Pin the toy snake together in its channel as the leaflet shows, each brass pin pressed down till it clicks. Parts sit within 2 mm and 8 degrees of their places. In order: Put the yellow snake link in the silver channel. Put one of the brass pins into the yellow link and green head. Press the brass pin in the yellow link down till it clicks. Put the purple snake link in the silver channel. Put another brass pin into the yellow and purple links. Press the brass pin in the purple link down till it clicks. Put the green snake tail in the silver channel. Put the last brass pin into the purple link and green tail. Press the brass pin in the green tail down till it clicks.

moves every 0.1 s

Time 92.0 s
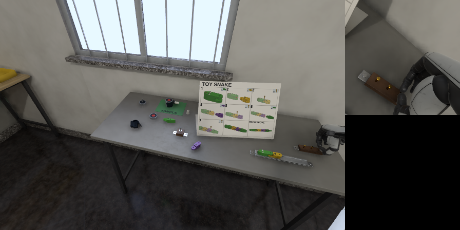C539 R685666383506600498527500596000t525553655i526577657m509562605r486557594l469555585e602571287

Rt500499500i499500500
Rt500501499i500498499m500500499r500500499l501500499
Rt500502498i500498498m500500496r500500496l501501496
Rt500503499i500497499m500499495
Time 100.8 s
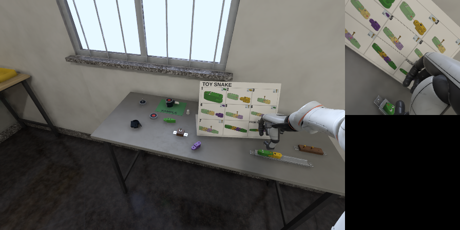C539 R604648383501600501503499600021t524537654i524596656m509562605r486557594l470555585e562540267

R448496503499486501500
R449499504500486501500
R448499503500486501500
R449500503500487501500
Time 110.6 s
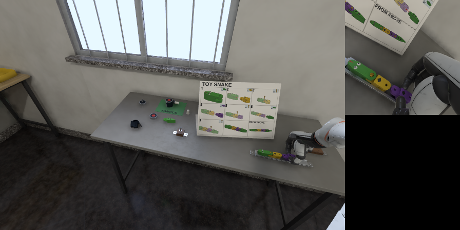C539 R641667371498599489527511596006t525546654i525583657m509564589r485560580l469559573e578549277

R498501497510500497500
R499502497509500498500
R499502497506501499500
R497502497504501499500
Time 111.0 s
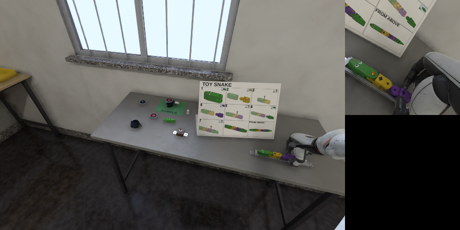C539 R640668371502600501528499596006t525546655i525583657m509564589r485560580l469559573e577547274

R495501499
R495500500
R494500500
R493500501
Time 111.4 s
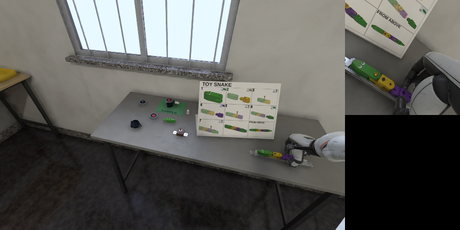C539 R639669371502600503528497596006t524546654i525583657m509564589r485560580l469559573e576546273

R493500501
R494500500
R495500500
R494500501
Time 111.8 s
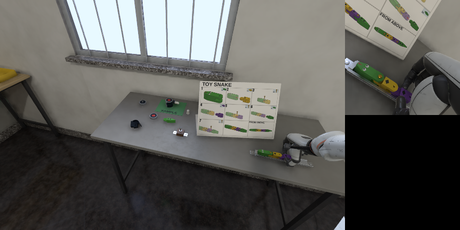C539 R636669372502600503528497596006t524546654i525583657m509564589r485560580l469559573e575546273

R494500501
R495500500
hold
hold
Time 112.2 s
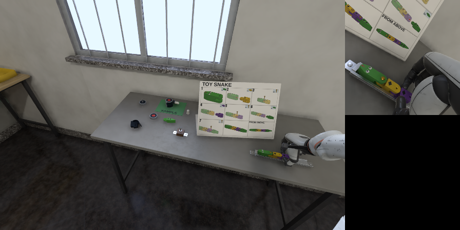C539 R635669372502600502528497596006t524546654i525583657m509564589r485560580l469559573e574546273

hold
Rt500504499i501496498
Rt500501500i500499500
Rt500499500i500501500
Rt500498500i500501500
Rt501498500i500502500
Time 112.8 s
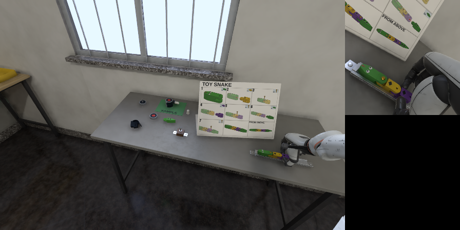C539 R634669372502600502528497596008t524545654i525585657m509564589r485560580l469559573e574546273

Rt501497500i500502500
Rt500494500i499509500m500499505r500498503l500499502
Rt500496500i499510499m500498510r500499505l500500505
Rt500499500i499508499m500498511r500499505l500498505
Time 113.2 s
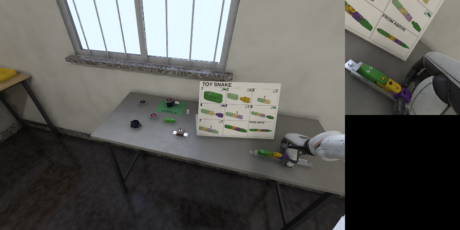C539 R634669372502600502528497596015t524540654i525591657m509563592r486559582l469559574e574546273

Rt500501500i500501500m500500509r500499509l501497508
R500495500i500498500m500500506l502497505
R500487500r500499506l502498504
R506478500t500505500i500497500m500500502l501500503
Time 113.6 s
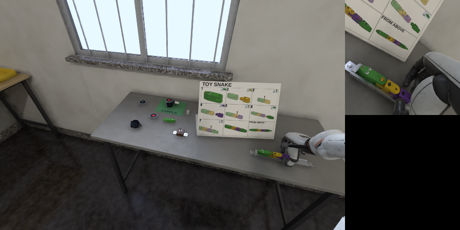C539 R634667373502600502528497596016t524540654i524594656m509561604r486557592l470555583e573545272

R517472503499499499500t500504500i500496500r500500502
R530474507i500496500
R542484510498500499500t500502500i501496500
R550493511498500499500i501496500
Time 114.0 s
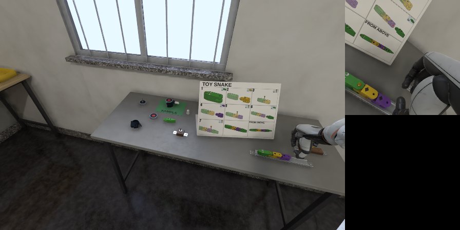C539 R647657376503600501527498596009t525545654i525589656m509562605r486557594l470556585e577547274

R553497513499499499500t500502500i500497500
R551499512500499498500t500500499m499500500r500500499l500500499
R546501511500500498500t500499500r500499500l501500500
R538505509500500498500t500500499i500499500r500500499l501500500
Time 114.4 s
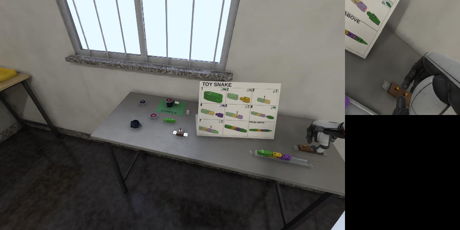C539 R669657381504600498526501596007t525545654i525587656m509562605r486557594l470556584e591558282

R524510506t500504499i500496499m500500497r500500498l500500498
R512510503t500501500i500499500m500501500r500501500l499500500
R503505501501500498500t500500501i500501500m500500501r500500501l500500501
hold
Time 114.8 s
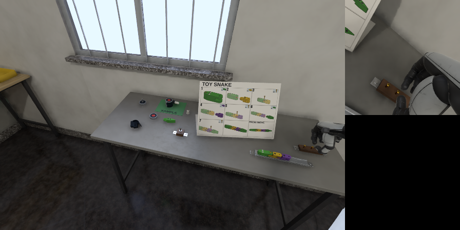C539 R676661382505600498526501597005t525547654i525586656m509562604r486557593l469556584e596564284

Rm500500501
hold
R500500501
R501501504
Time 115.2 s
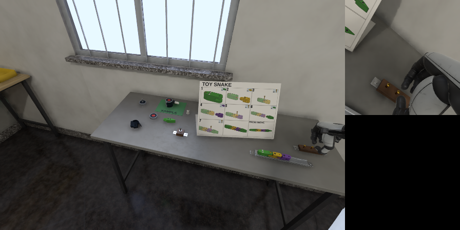C539 R676661383506600498526500597006t525547654i525587656m509562605r486557594l470556585e596564285

R501504506
R501506506
R501507505
R500507503
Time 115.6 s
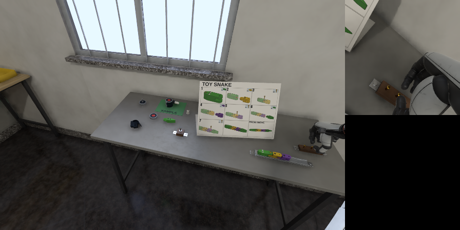C539 R677664385506600498526500597006t525547654i525587656m509562605r486557594l470556585e597567287

R500504501
R500501499
hold
R499499499
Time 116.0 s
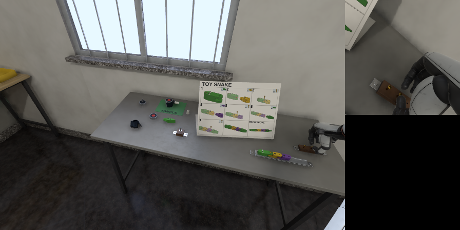C539 R677665386506600498526500597006t525547654i525587656m509562605r486557594l470556585e597567287

Rt500505500i500496500
hold
Ri501495500
Rt500503500i501495500
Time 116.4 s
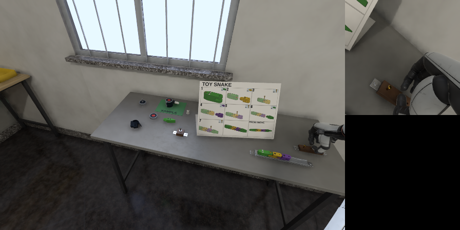C539 R677665386506600498526500597000t525551654i526582657m509561605r486557594l470556585e597567287

Ri501495500
Rt500503500i500495500
Rt500503500i500495500
Rt500504500i500495500
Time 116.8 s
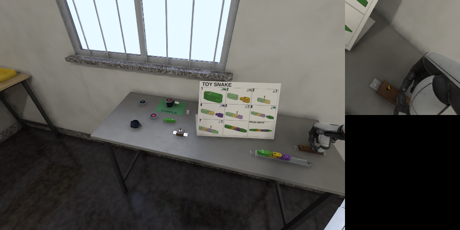C539 R677665386506600498526500597000t525554655i526577657m509561605r486557594l470556585e597567287

Rt500499500i500499500
Rt500502498i500497498m500500498r500500498l500500498
Rm500500495r500500496l501500496
Rt500504498r500500496
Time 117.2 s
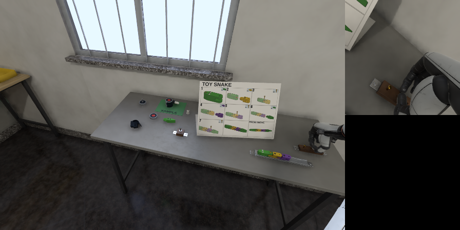C539 R677665386506600498526500597000t524554655i526576657m509562601r486557591l470556582e597567287

Ri501497499m500500495r500500496l501501496
R499497499m500500496r500500496l501501496
R499492499m500500496r500501496l500501497
R499486499i500497498m500501497r500501497l500501497
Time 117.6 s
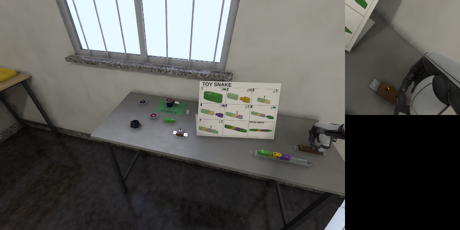C539 R677664386506600498526500597000t524554655i527576657m509562596r486557586l470557577e597567287

R500482499
R500481499m500501498r499502498
R499484500
R496488499
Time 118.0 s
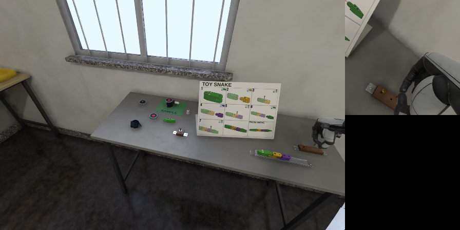C539 R677657386506600499526500597000t524554655i526576657m509563594r486559584l469558576e596565286

R490489497
R479491494500501501500
R466494491
R456498489500500501500
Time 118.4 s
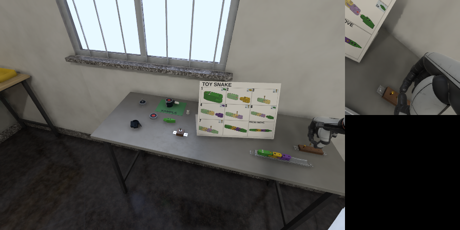C539 R666654383505600499527500596000t524554655i526576657m509563594r485559584l469558576e590558282

R450499488501500502500
R449499487500500503500
R449499487
R450500487500499502500
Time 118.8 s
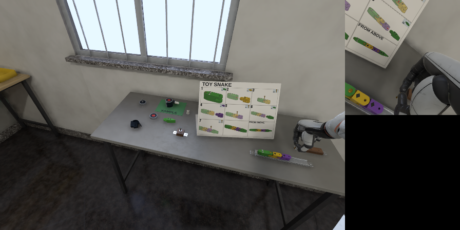C539 R644654378503600500527499596000t524554655i526576657m509563594r485559584l469558576e577547274

R453501488500499503500
R462503490
R476507494499500502500
R487509497
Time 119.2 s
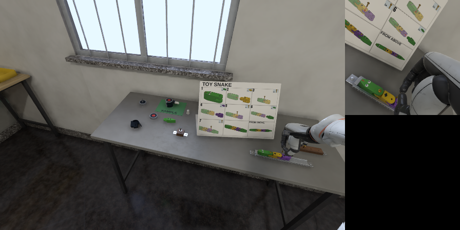C539 R630656374501600500527500596000t524554654i526576657m509563594r485559584l469558576e569543269

R495505498
R499501498500500501500
R500499499
hold
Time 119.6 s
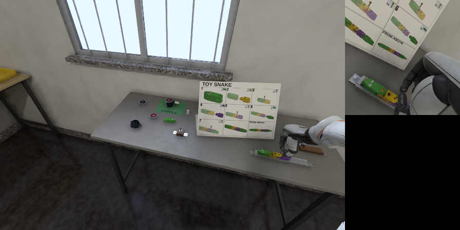C539 R629657374500600500527500596000t524554654i526576657m509563594r485559584l469558576e569543269

R500500500502499500500
R500502499506499498500
R500503498507500497500
R500504497505500498500
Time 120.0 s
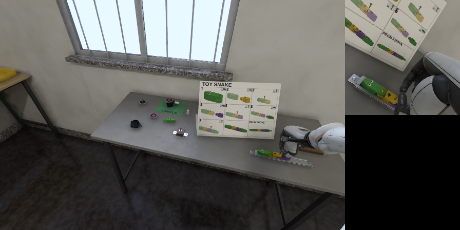C539 R630658374503600507526492596000t524554654i526576657m509563594r485559584l469558576e569542268

R500504498502500499500
R500504499
R499504500
R499505499
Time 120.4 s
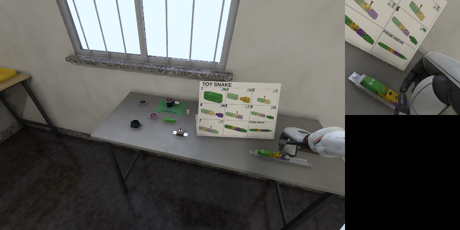C539 R630661374503600508526491596000t524554654i526576657m509563594r485559584l469558576e569542268

R499505499
R500505499
R499505499t502503499
R499505499
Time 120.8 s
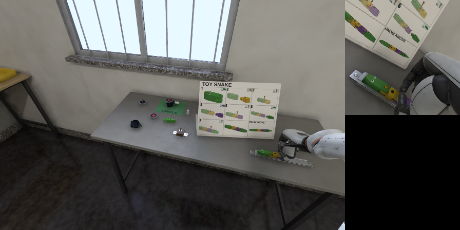C539 R629663374503600508526491596000t524554655i526576657m509563594r485559584l469558576e570543269

R499504499
hold
hold
Rt501503499
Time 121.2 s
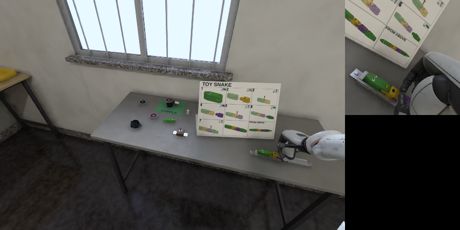C539 R629664374503600508526491596000t524554655i526576657m509563594r485559584l469558576e570543270

Rt500501499i500499499
Rt500499500i500501500
hold
Rt501498500i500502500
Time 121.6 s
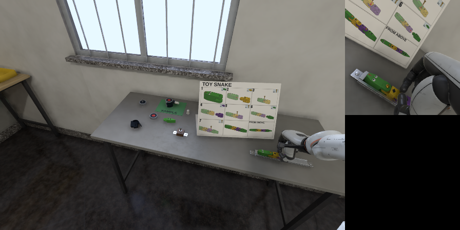C539 R629664374503600508526491596000t524553655i526577657m509563594r485559584l469558576e570543270

Rt500497500i499503500m500500501r500500501l500500501
Rt500493500i499509500m500500503r500498504l500498503
Rt500495500r500497505l501498506
Rm500500503r500498505l501499506
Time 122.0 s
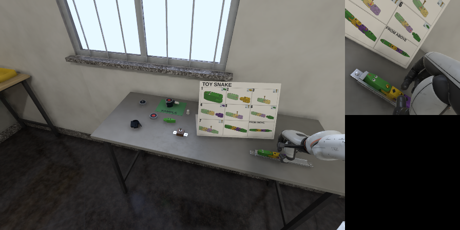C539 R629664374503600508526491596006t525547655i525586657m509563597r486557589l469555581e570543270

Rm500500503r500500503
Rm500500503r500500503l501500503
R500497501499500500500m500500503r500500503
R501494502497500501500m500500503
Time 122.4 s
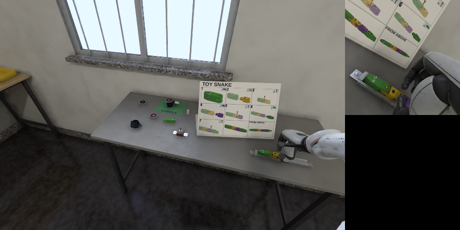C539 R629664374503600507526493596006t525547655i525587657m509563600r486556593l470555584e570543270

R501494506495500502500m499500503r500501501
R502496510494500502500m499500503
R503500510496500502500m500500503
R503501507r500500501
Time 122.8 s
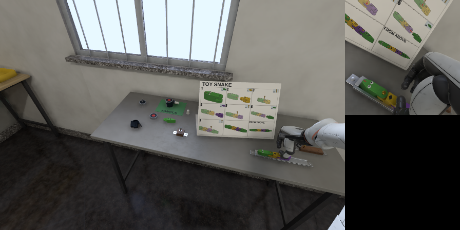C539 R630663378500600500526500596006t525547655i525587657m509562604r486557593l470555585e572545273

R501504502m500499502
R499505500
R499507499
R499509499
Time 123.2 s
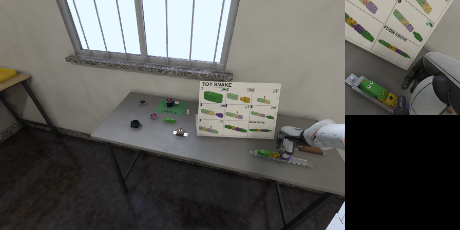C539 R631665379500600500526500596005t525548653i525587657m509561606r486557594l470555585e573546275

R499510499
Rt500499503
hold
Rt500498505
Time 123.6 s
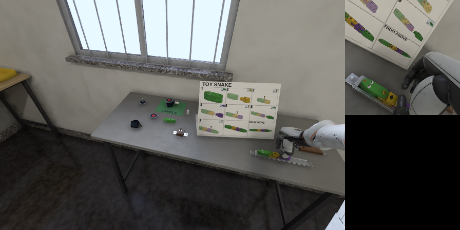C539 R631665379500600500526500596004t525549652i525587657m509561606r486557594l470555585e574546275

hold
Rt500496505
Rt499496505
Rt499495505
Rt499495505
